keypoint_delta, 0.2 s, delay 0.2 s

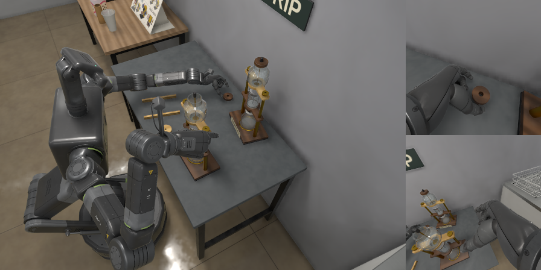R -12 649 500, 9 71 70, 99 0 -12, 65, tips 15 -8 124, 15 102 125, 7 43 75, -10 40 66, -21 39 59. L 125 1085 1156, 62 73 -28, -42 0 -91, 52, tips 15 -1 125, 15 -92 125, 6 -43 74, -10 -40 66, -21 -39 59. Base. Camera 1138, 0 79 61, 100 0 0

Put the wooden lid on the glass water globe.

R500500500505500499496500500t500501500i500499501m500500499r500500500l500500500 L516529491503501505498501497t500498500i500504500m500500499r500500499l500500500 B500500500
